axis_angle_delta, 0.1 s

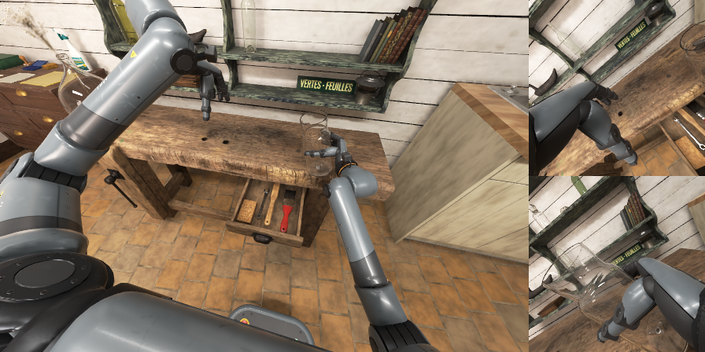R 681 -41 907, 48 85 -24, 88 -45 16, 96, tips 15 -13 121, 29 103 125, 6 96 125, -17 97 122. L 570 270 1064, 0 0 -100, -100 0 0, 96, tips 17 13 122, 29 -106 123, 6 -107 125, -18 -107 121. Camera 128 19 1308, 65 16 -74, 24 -97 0

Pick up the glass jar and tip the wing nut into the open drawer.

right position: -2.1 -0.2 0.0; rotation: -1.00 -0.08 0.05 9.1; gripper: 8.1; thumb: 0.1 1.8 0.3; index: -0.1 -1.9 0.4; middle: 0.0 -1.8 -0.2; ring: 0.0 -0.7 0.1
left position: -0.1 0.0 0.0; rotation: 0.48 -0.87 0.09 0.1
